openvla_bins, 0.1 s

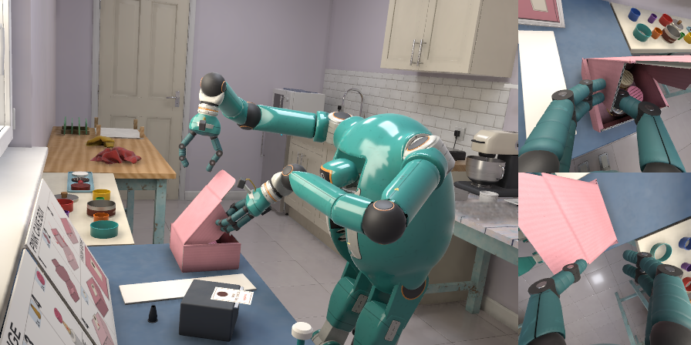R -179 -24 1447, -20 97 10, -98 -20 -6, 52, tips 0 -35 146, 12 34 146, -12 34 146. L -98 137 1346, -81 53 25, -1 -44 90, 0, tips 0 10 145, 12 -6 146, -12 -7 146. Base. Camera 560, 9 -97 -21

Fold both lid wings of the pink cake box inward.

132 133 115 133 117 124 105 128 128 128 128 128 128 128 128 128 128 128 128 128 128 128 0 128 128 128 128 128 128 128 128 128 128 128 128
